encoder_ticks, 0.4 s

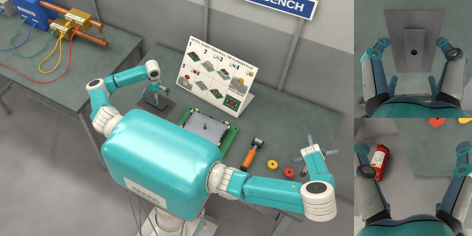R joints 17 125 -39 125 75 -31 8, 389 -530 215, 55 -14 -83, 70 61 36, 126, tips 0 -92 110, 92 0 111, 0 92 111, -92 0 111. L joints 39 55 -37 105 -114 100 -96, 436 326 76, 0 2 -100, -77 -63 -1, 115, tips 0 65 123, 64 0 123, 0 -64 123, -64 0 123. Torso joints 509. Base. Camera -478 -402 1522, 48 31 -82, 50 -87 -4
2238,3465,1608,3474,2904,1697,2138,126,0,-92,110,92,0,111,0,92,111,-92,0,111,2493,2670,1627,3239,754,3189,958,115,0,65,123,64,0,123,0,-64,123,-64,0,123,509,0,0,2048

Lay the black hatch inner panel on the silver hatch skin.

2238,3465,1608,3474,2904,1697,2138,126,0,-92,110,92,0,111,0,92,110,-92,0,111,2470,2663,1610,3226,731,3151,943,100,0,58,123,55,0,123,0,-55,123,-55,0,123,509,0,0,2048
